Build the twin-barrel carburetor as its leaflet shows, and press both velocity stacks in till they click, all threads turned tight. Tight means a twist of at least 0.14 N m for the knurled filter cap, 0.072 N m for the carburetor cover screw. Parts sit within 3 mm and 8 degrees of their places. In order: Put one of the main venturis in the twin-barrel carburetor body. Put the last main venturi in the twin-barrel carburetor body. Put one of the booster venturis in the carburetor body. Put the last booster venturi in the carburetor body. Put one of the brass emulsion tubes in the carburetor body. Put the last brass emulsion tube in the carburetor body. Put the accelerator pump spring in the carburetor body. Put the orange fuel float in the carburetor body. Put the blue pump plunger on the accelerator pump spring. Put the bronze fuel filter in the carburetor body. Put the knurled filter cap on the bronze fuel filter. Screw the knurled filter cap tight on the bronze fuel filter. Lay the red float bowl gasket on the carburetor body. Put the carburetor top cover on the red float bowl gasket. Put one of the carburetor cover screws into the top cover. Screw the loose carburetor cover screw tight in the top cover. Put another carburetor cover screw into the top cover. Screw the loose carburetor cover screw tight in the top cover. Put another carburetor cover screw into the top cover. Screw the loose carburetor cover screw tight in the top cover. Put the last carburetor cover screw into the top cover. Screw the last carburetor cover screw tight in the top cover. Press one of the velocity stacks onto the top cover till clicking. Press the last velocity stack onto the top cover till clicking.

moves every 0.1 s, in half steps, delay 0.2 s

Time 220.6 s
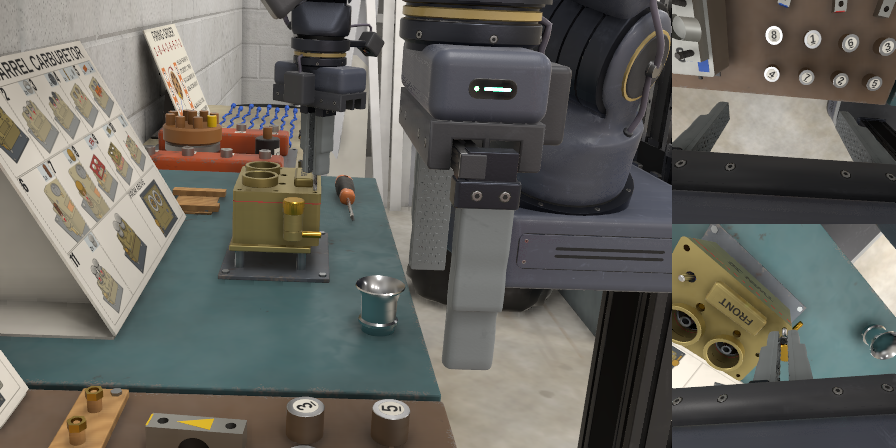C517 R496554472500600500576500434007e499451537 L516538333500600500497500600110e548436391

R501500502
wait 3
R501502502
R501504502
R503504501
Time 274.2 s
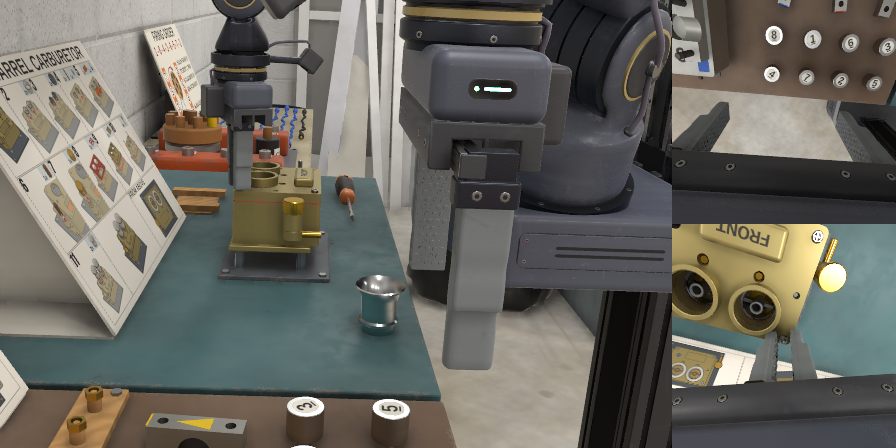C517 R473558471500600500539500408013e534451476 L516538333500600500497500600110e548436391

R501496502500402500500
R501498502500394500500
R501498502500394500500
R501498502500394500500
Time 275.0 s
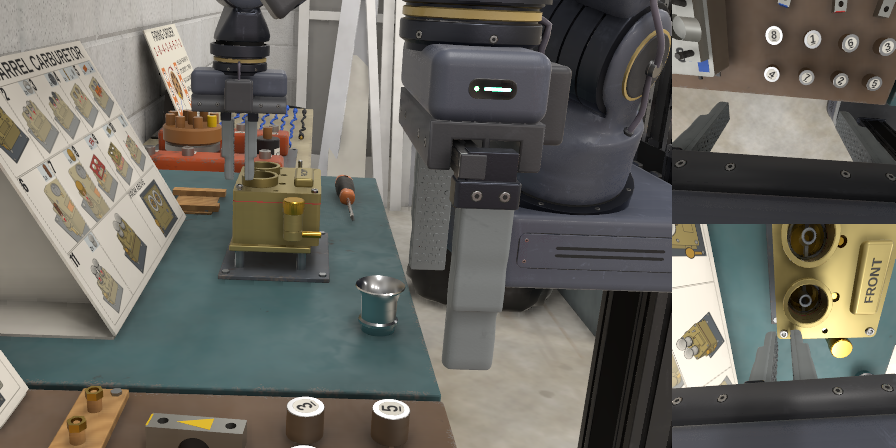C517 R473557471500600500595500531013e525443492 L516538333500600500497500600110e548436391

R503498501500392500500
R503498501500392500500
R502500504500394500500
R501500502500394500500
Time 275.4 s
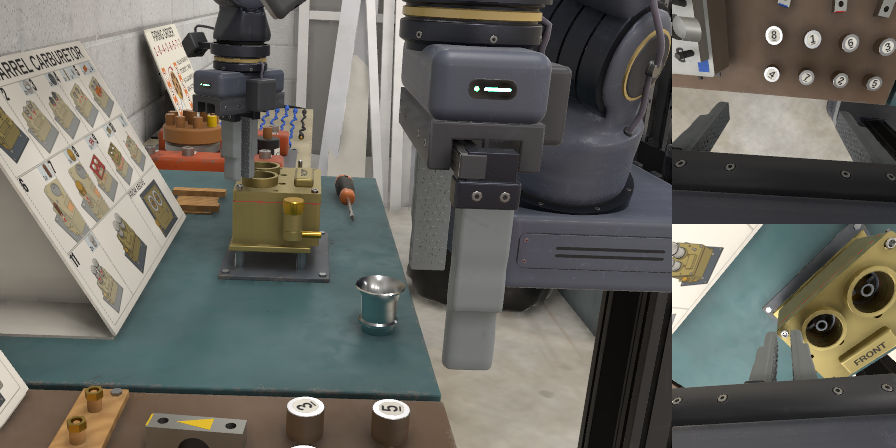C517 R473556471500600500542500591013e519442501 L516538333500600500497500600110e548436391

R503498501500392500500
R503498501500394500500
R503500503500394500500
R502500504500394500500e478508526
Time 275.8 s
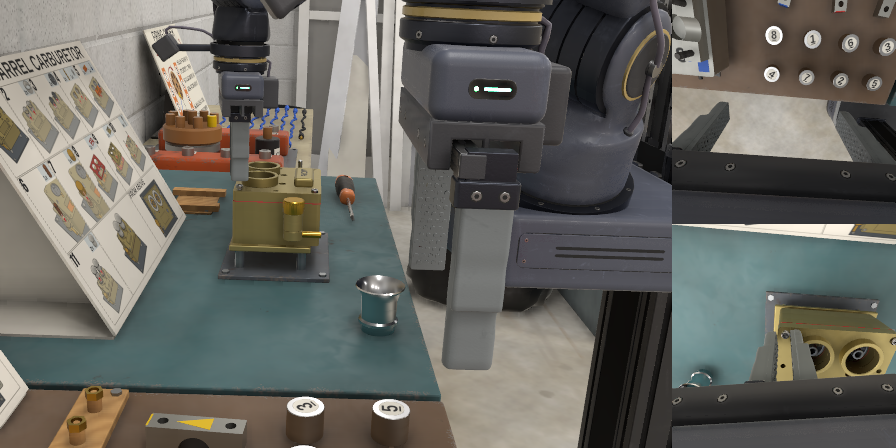C517 R473556471500600500462500593013e513442509 L516538333500600500497500600110e548436391

R501498502500394500500
R501498502500392500500
R503498501500394500500
R503500501500394500500
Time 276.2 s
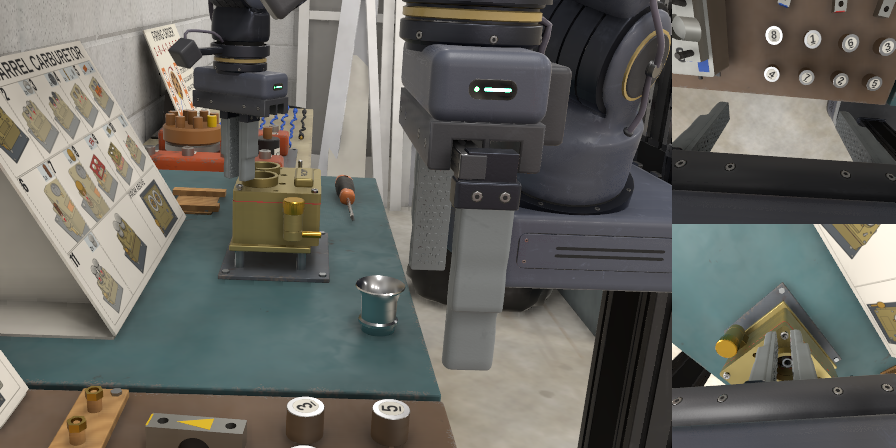C517 R473556471500600500406500535013e508444516 L516538333500600500497500600110e548436391

R501500502500392500500
R502498504500394500500
R503498501500392500500
R503500501500394500500
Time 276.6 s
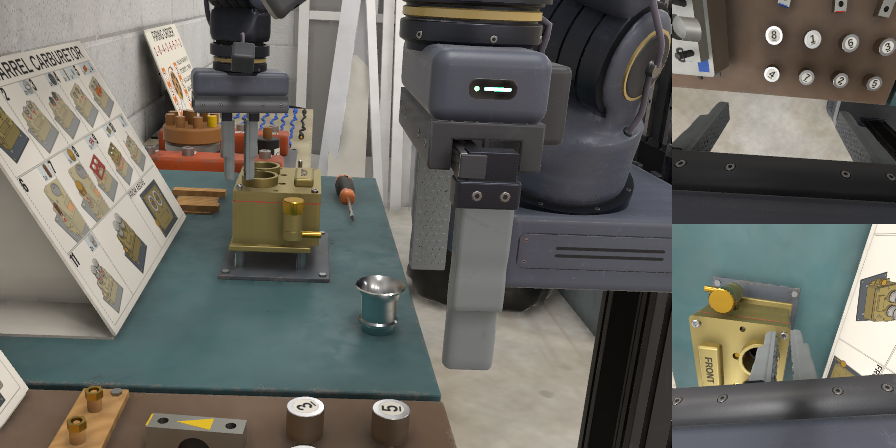C517 R472556471500600500411500455013e503447523 L516538333500600500497500600110e548436391

R503500501500392500500
R502500504500394500500
R501498502498394501500
R503498501500392500500
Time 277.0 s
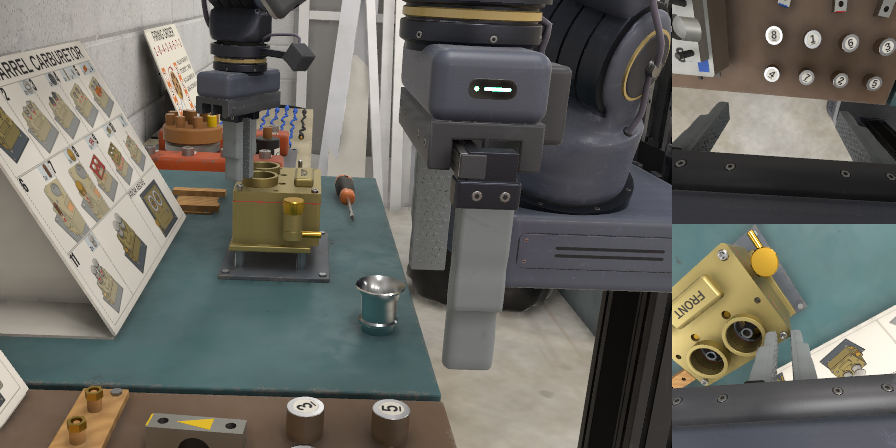C517 R473556471500600500471500404013e498451529 L516538333500600500497500600110e548436391

R503500501500390500500
R503500501500392500500
R502502504500416500500
R503508501500460500500
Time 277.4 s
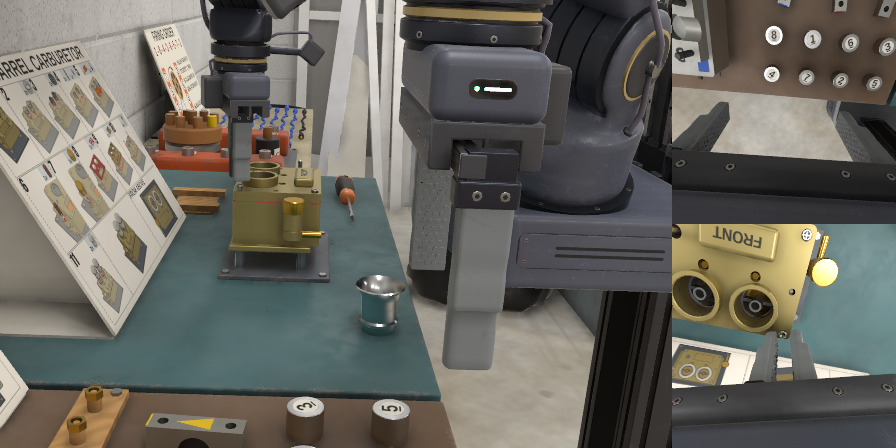C517 R473556471500600500551500414013e494456534 L516538333500600500497500600110e548436391

R503512501
R502512504
R502506504
R503502501
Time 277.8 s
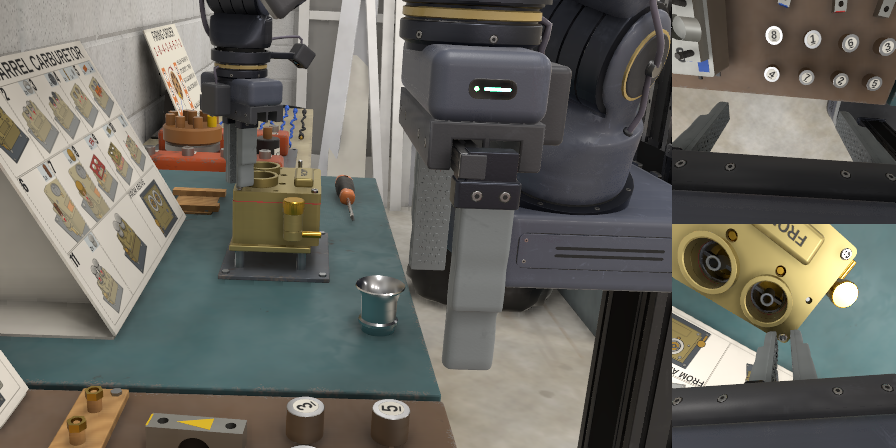C517 R473559471500600500565500424013e493458534 L516538333500600500497500600110e548436391

hold
hold
hold
R501498502500500500487
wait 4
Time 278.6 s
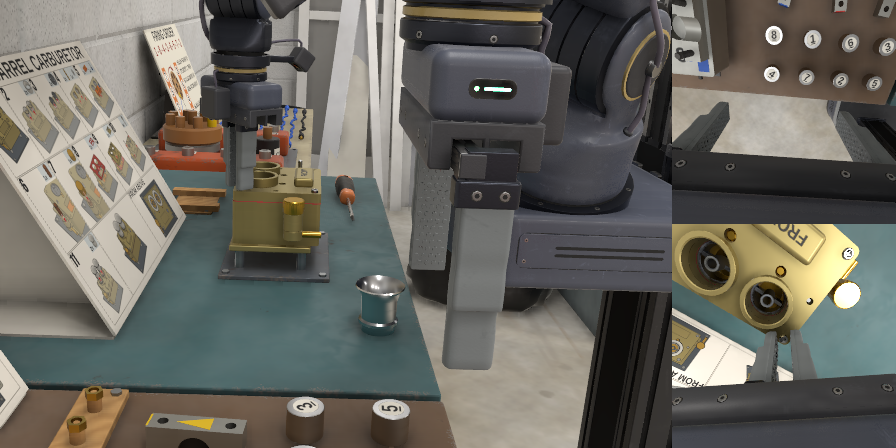C517 R473559471500600500565500424013e492459534 L516538333500600500497500600110e548436391

hold
R503498501498524501500
R503498501498568501500
R503498501500598500500
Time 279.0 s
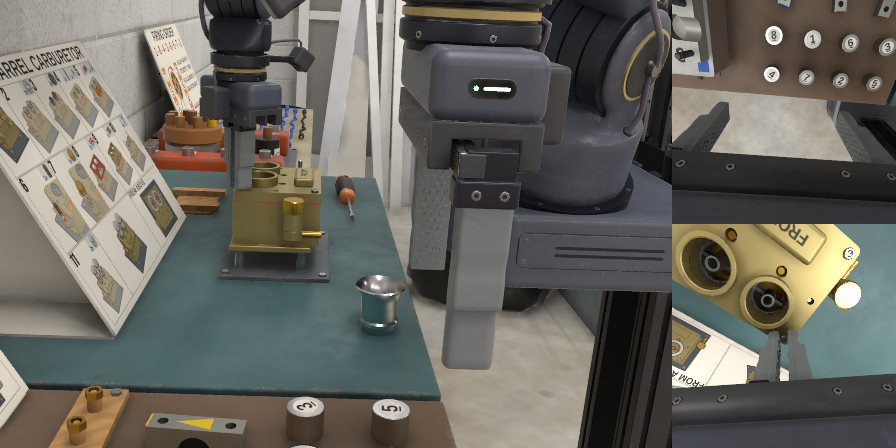C517 R472559471500600500563500423008e493458534 L516538333500600500497500600110e548436391

R503498501500608500500
R503498501500610500500
R504498500500608500500
R504498500498608501500
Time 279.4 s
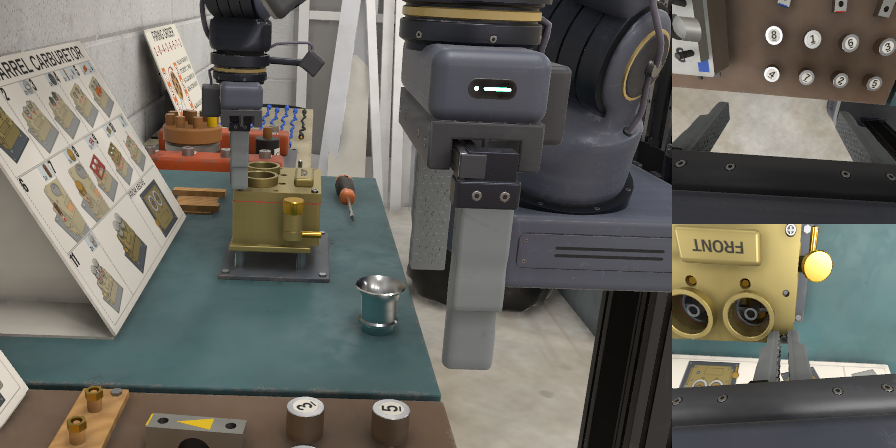C517 R472559471500600500496500400008e497453529 L516538333500600500497500600110e548436391

R504498500498606501500
R504498500500610500500
R504498500500606500500
R503498501498606501500
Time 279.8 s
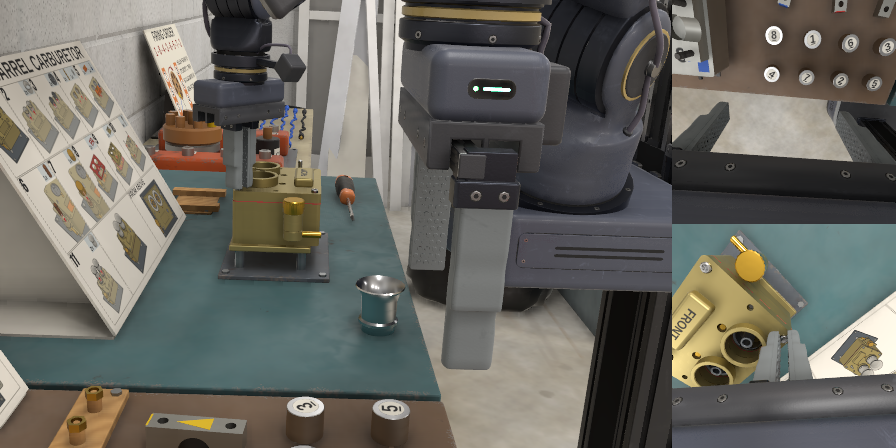C517 R472559471500600500424500436008e501449523 L516538333500600500497500600110e548436391

R502498499497608499500
R502498499500608500500
R502498499500608500500
R502498499498610501500
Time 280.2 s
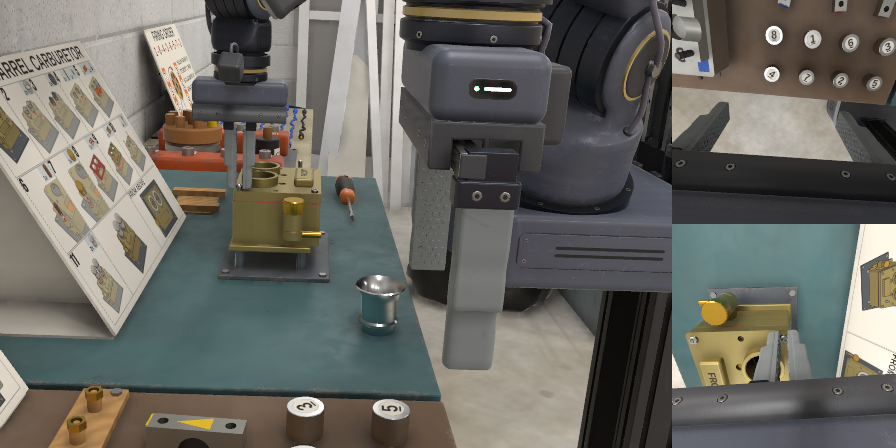C517 R473559471500600500401500511007e506446516 L516538333500600500497500600110e548436391

R502498499498606501500
R502498499500606500500
R502498499500606500500e530494457
R502498499501608502500
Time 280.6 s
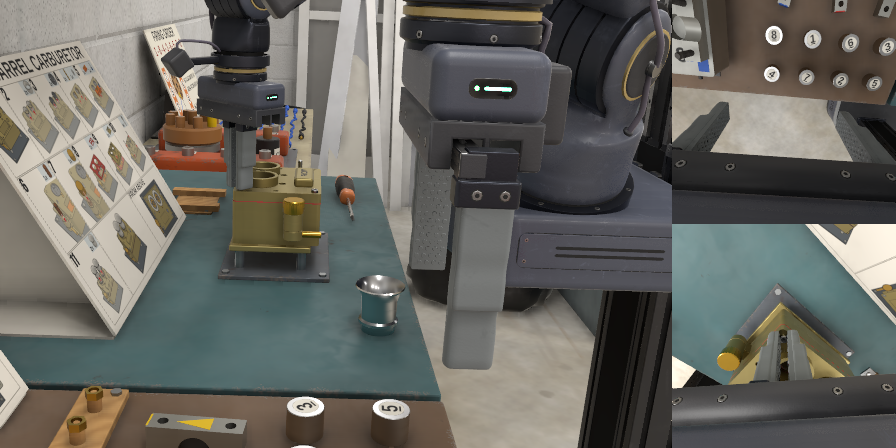C517 R473559471500600500441500581007e511444509 L516538333500600500497500600110e548436391

R502498499501610502500
R502498499498610501500
R503498501498608501500
R503498501500606500500
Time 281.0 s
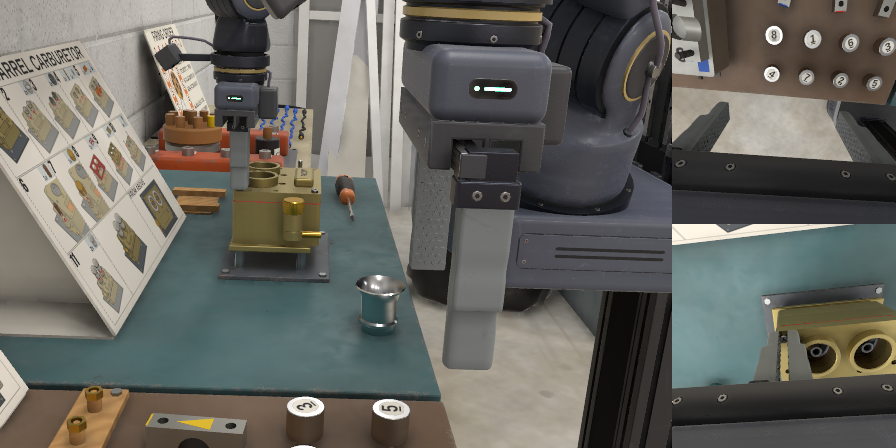C517 R473559471500600500520499598007e518443500 L516538333500600500497500600110e548436391

R503498501500608500500
R503498501500608500500
R503498501500608500500
R503498501500608500500
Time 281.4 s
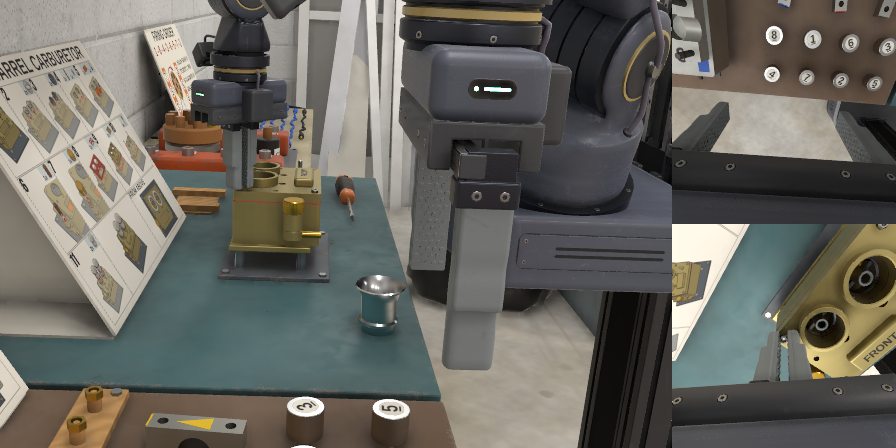C517 R473559471500600500586500552007e523444492 L516538333500600500497500600110e548436391

R503498501500608500500
R503498501500606500500
R503498501500608500500
R503498501500606500500
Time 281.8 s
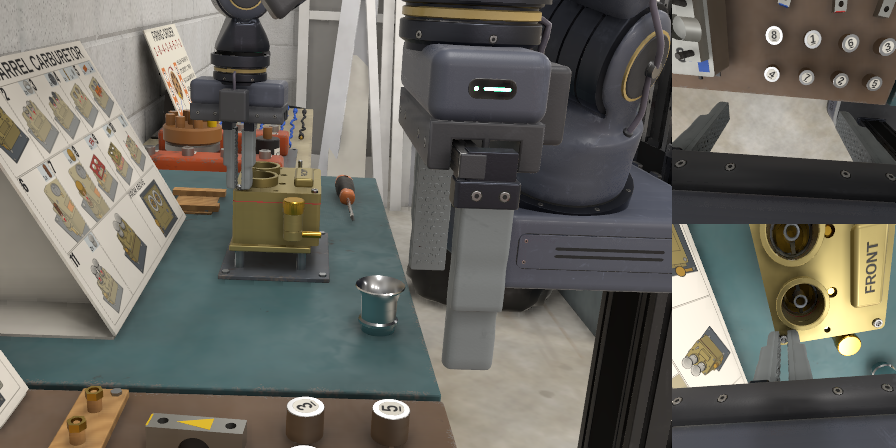C517 R473559471500600500596500472007e529447483 L516538333500600500497500600110e548436391

R503498501500606500500
R503498501500580500500
R503498501500538500500
R503498501500510500500
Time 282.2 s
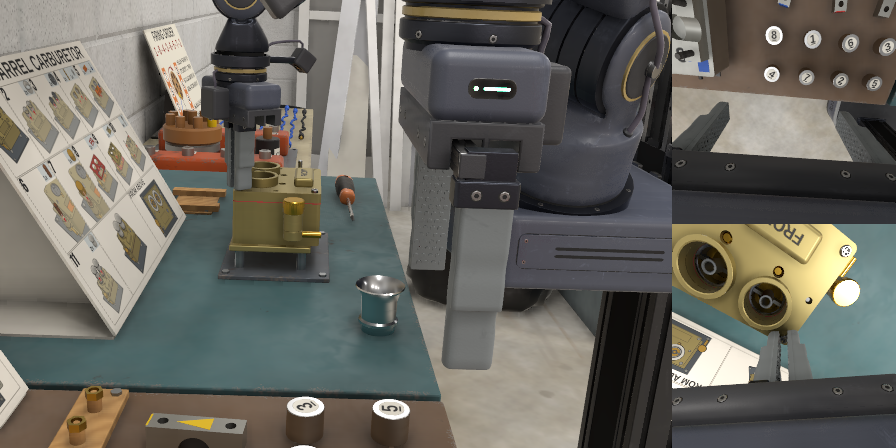C517 R472559471500600500547500412007e534452476 L516538333500600500497500600110e548436391

hold
hold
R503498501500498500510
R503498501500498500505
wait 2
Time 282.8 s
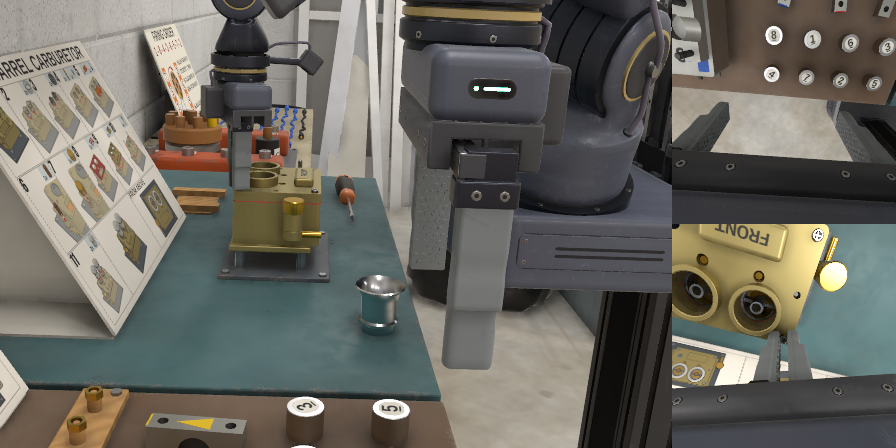C517 R472559471500600500538500408007e534452475 L516538333500600500497500600110e548436391

hold
hold
R502494504
R503484503
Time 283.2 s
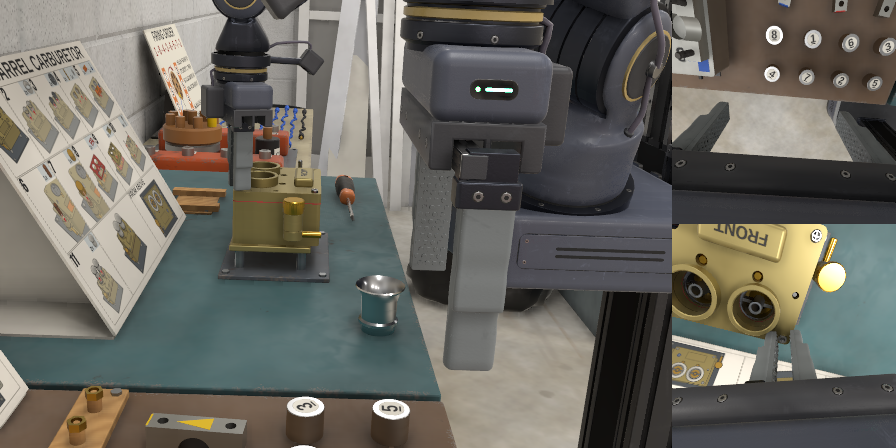C517 R473559471500600500539500408012e534452475 L516538333500600500497500600110e548436391

R503482501500476500500
R501488502500432500500
R501496502500402500500
R501500502500392500500
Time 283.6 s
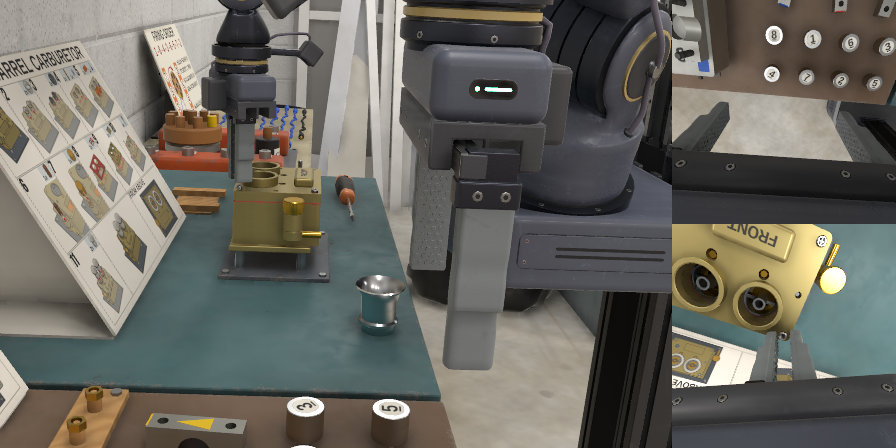C517 R473557471500600500559500419012e534449478 L516538333500600500497500600110e548436391

R501500502500392500500
R503498501500390500500
R503498501500392500500
R501498502500394500500
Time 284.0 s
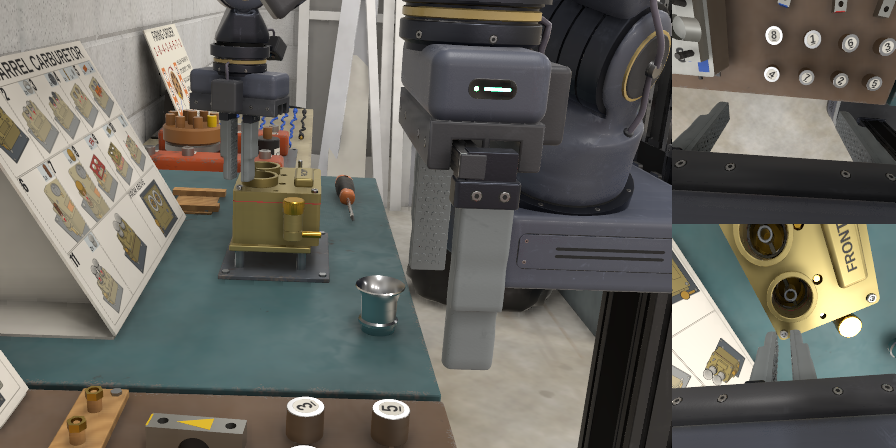C517 R473557471500600500599500490012e528445487 L516538333500600500497500600110e548436391

R502498504500394500500
R503498503500394500500
R503500501500394500500
R503498501500394500500
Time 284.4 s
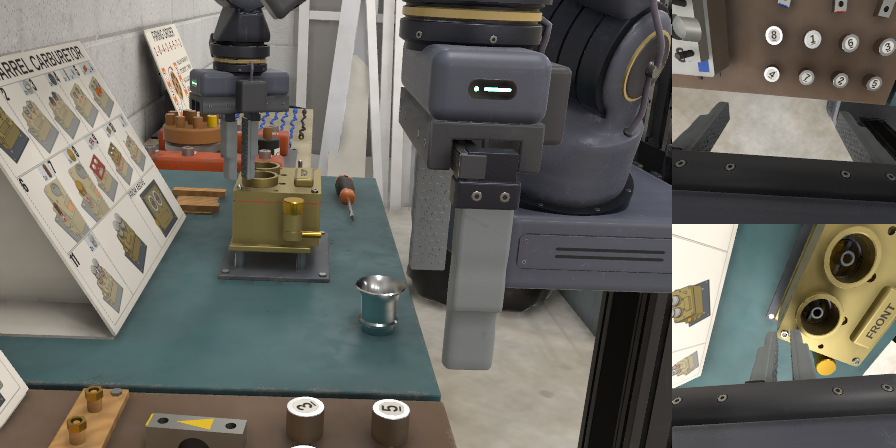C517 R473557471500600500575500566012e522442496 L516538333500600500497500600110e548436391

R501498502500394500500
R501498502500394500500e476500530
R503500501500392500500
R503500501500394500500
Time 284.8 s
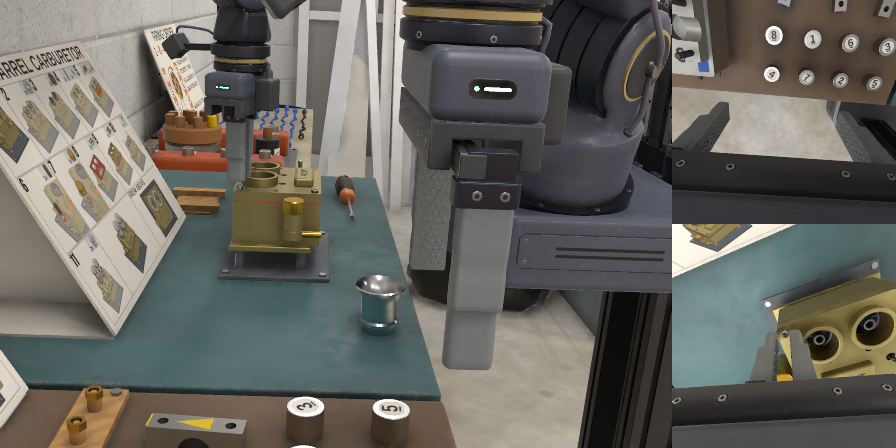C517 R472557471500600500502500600012e517442504 L516538333500600500497500600110e548436391

R502498504500392500500
R502498504500392500500
R503500501502392499500
R503500501500392500500
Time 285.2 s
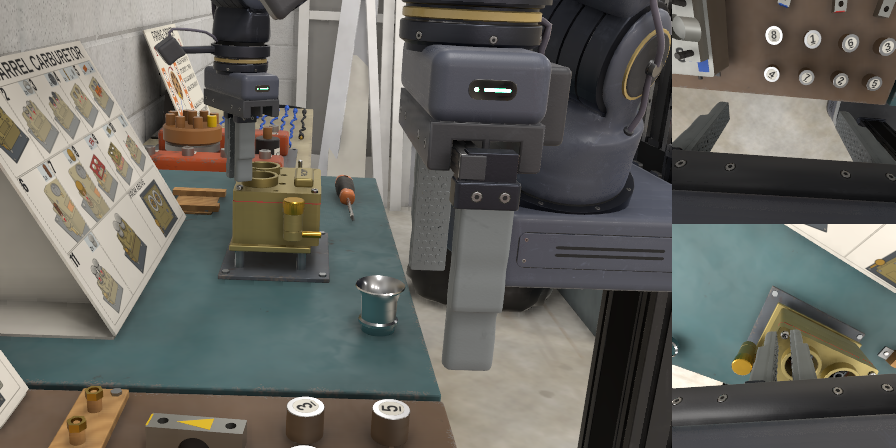C517 R473557471500600500429500571012e511443512 L516538334500600500497500600110e548436391

R501498502500394500500
R502498504500392500500
R503498501500394500500
R503500501500390500500
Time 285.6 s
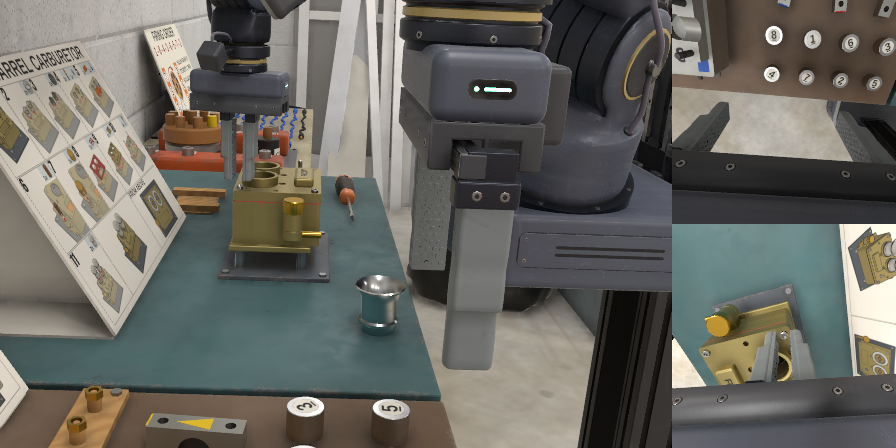C517 R472557471500600500400500496012e506445519 L516538333500600500497500600110e548436391

R503500501500392500500
R501500502500392500500
R502498504500394500500
R503498501500394500500
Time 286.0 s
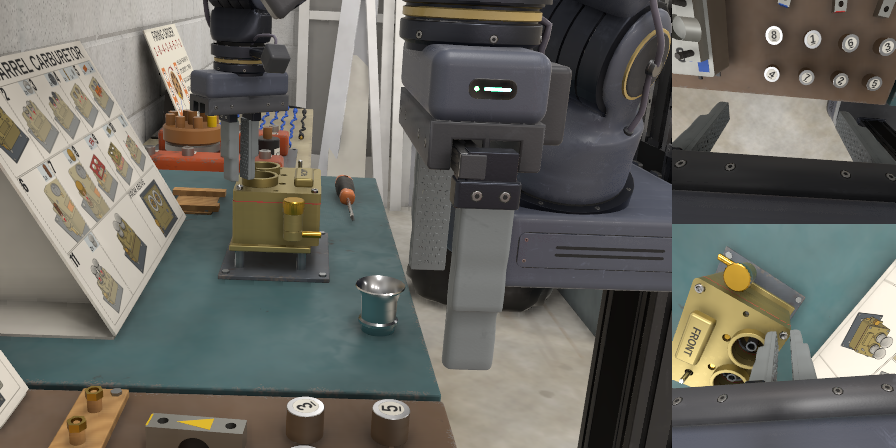C517 R473557471500600500436500423012e501449526 L516538333500600500497500600110e548436391

R503500501500394500500
R501500502500392500500
R503498501500394500500
R503498501500392500500
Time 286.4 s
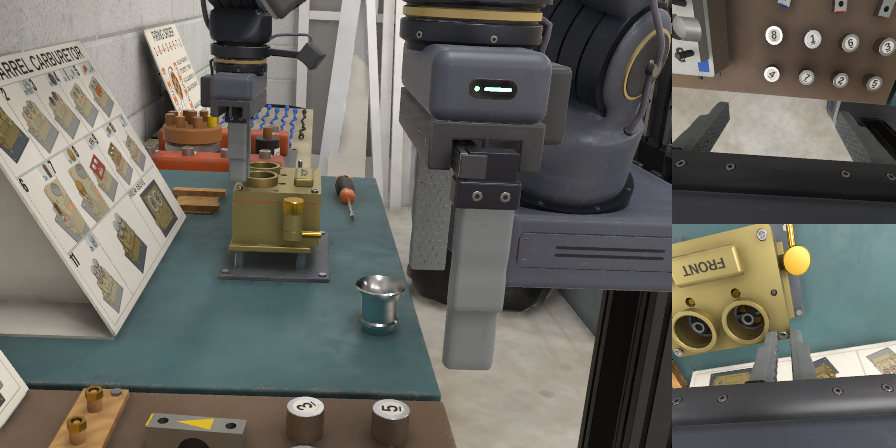C517 R472557471500600500512500401012e496454531 L516538333500600500497500600110e548436391

R503502503500418500500
R501510502500460500500
R501512502
R502510504
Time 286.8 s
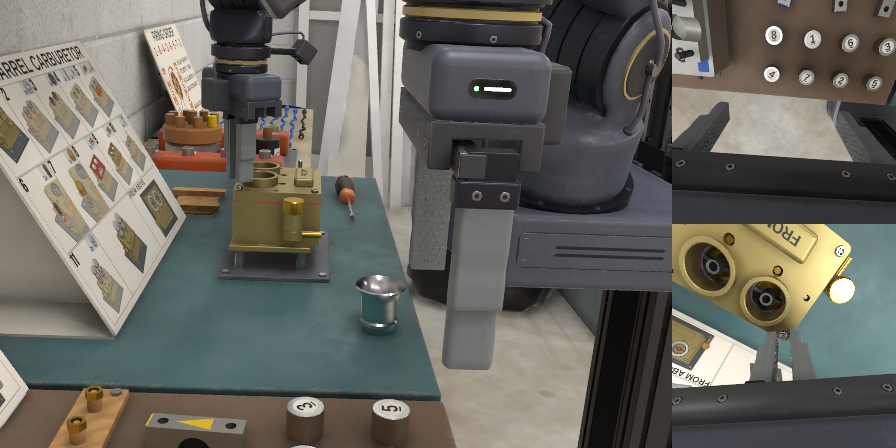C517 R473558471500600500565500424012e493458534 L516538334500600500497500600110e548436391

R503506503
hold
R503500501
hold
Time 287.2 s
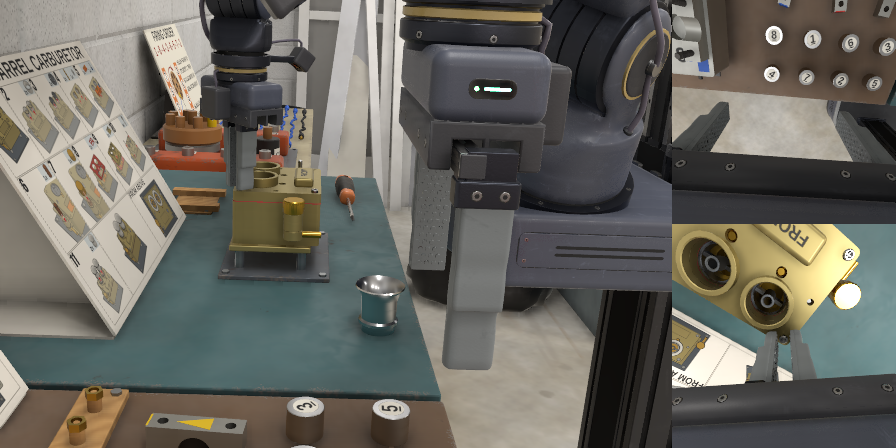C517 R473559471500600500565500424012e492459534 L516538333500600500497500600110e548436391

hold
hold
hold
R502498504
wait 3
R503500501498500501488
hold
R501498502500500500500
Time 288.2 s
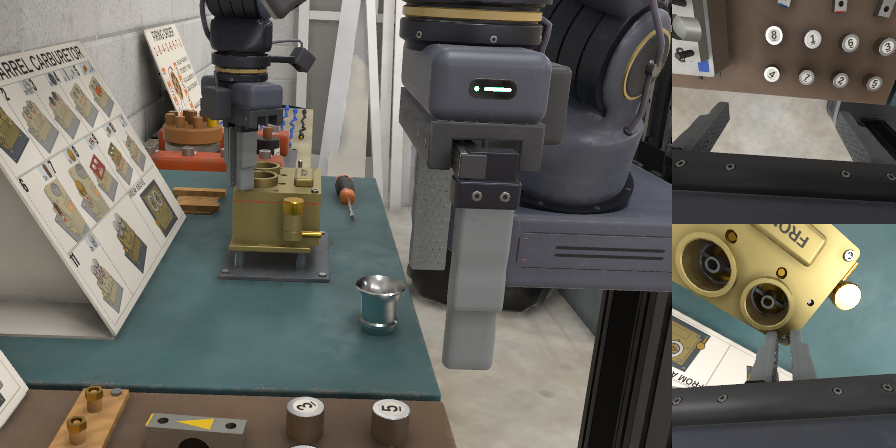C517 R473559471500600500565500424012e492458534 L516538333500600500497500600110e548436391

hold
hold
hold
R503498501500524500500
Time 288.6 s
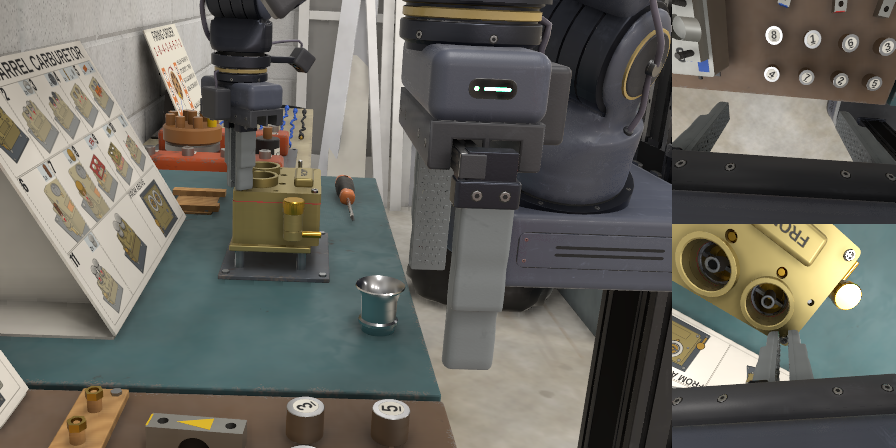C517 R473559471500600500565500424008e492458534 L516538333500600500497500600110e548436391

R503498501500568500500
R503498501500598500500
R503498501500606500500
R503498501500608500500
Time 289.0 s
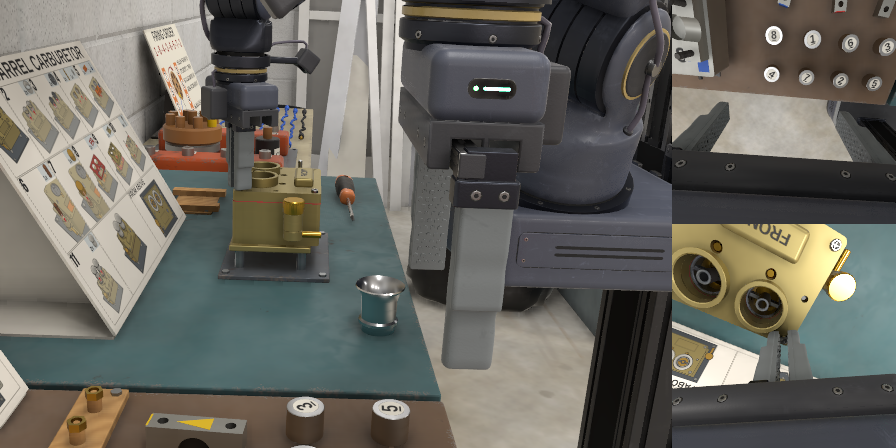C517 R473559471500600500536500407008e494456532 L516538333500600500497500600110e548436391

R503498501500606500500
R503498501500606500500
R503498503500608500500
R503498503500610500500
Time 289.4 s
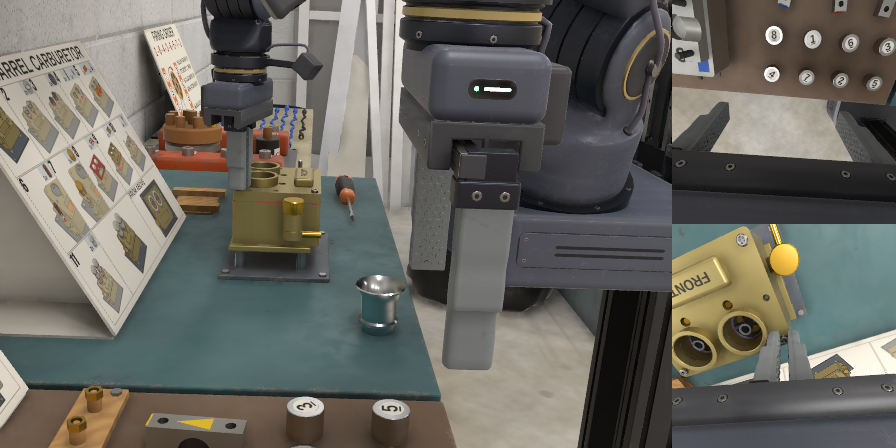C517 R473559471500600500457500410008e499451526 L516538333500600500497500600110e548436391

R503498503500608500500e527480465
R503498503500606500500
R503498503500608500500
R503498503500606500500
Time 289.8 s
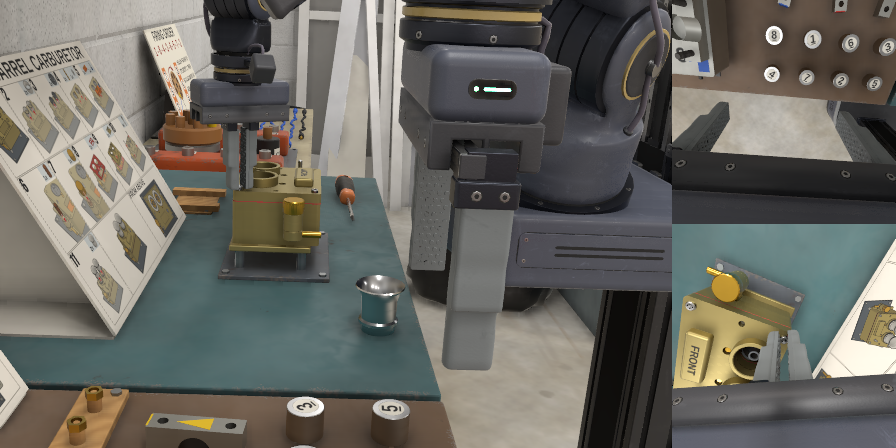C517 R473559471500600500404500471008e504447519 L516538333500600500497500600110e548436391

R503498503502608499500
R503498503502608499500
R503498503500606500500
R503498503500606500500
